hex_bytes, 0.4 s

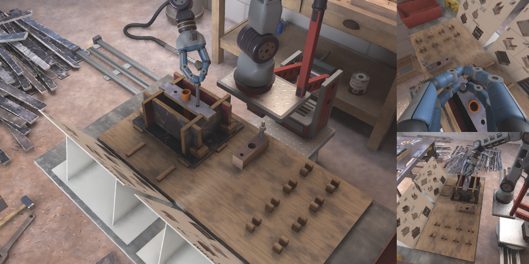R -20 819 1016, 20 73 -65, -96 1 -28, 0, tips 18 -5 146, 18 8 146, -18 12 147, -18 -12 147. Camera 1984, -2 73 69, 100 2 0

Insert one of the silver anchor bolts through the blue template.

7AF80885F800800800FEF800800800800800800800800800800800800
